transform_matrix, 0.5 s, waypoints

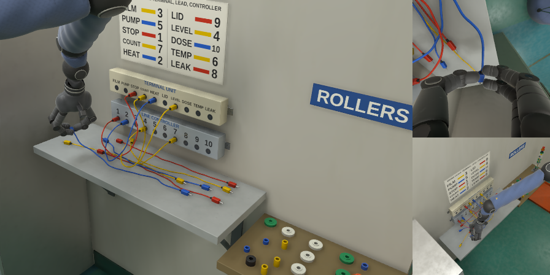R 757 70 105, 7 37 -93, -97 23 2, 4, tips 0 -14 159, 15 11 160, -15 14 160. Base. Camera 162 -1105 697, 66 61 -43, 70 -72 5
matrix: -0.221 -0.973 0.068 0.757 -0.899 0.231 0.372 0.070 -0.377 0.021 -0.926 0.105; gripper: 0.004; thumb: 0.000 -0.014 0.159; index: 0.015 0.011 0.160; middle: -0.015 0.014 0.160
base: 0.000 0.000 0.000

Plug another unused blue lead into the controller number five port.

matrix: -0.539 -0.821 0.189 0.716 -0.760 0.571 0.311 0.002 -0.363 0.024 -0.931 0.154; gripper: 0.000; thumb: 0.000 -0.001 0.151; index: 0.015 0.000 0.155; middle: -0.015 0.004 0.155
